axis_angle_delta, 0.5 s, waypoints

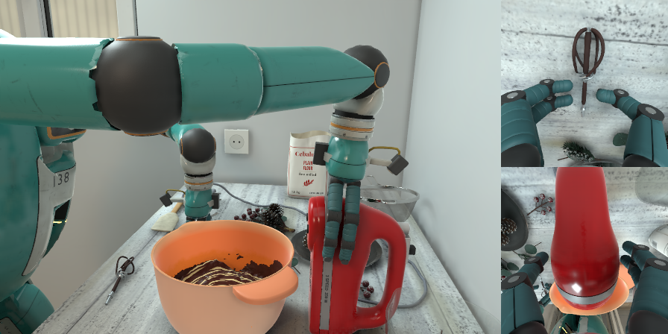R 592 -244 942, -10 2 -100, -27 -96 1, 110, tips 0 -64 146, 12 63 147, -12 63 147. L 396 24 788, 0 0 -100, 27 96 0, 30, tips 0 24 129, 12 -23 131, -12 -23 131. Base. Camera 388 -770 1195, 14 95 -27, 99 -15 0

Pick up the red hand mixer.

right position: 0.1 0.0 -2.8; rotation: 0.33 -0.93 -0.16 0.2; gripper: 11.0; thumb: 0.0 0.0 0.0; index: 0.0 0.0 0.0; middle: 0.0 0.0 0.0
left position: 0.0 0.1 -0.9; rotation: -0.33 -0.91 0.23 0.1; gripper: 3.0; thumb: 0.0 0.0 0.0; index: 0.0 -0.1 0.0; middle: 0.0 -0.1 0.0
base: 0.0 0.0 0.0
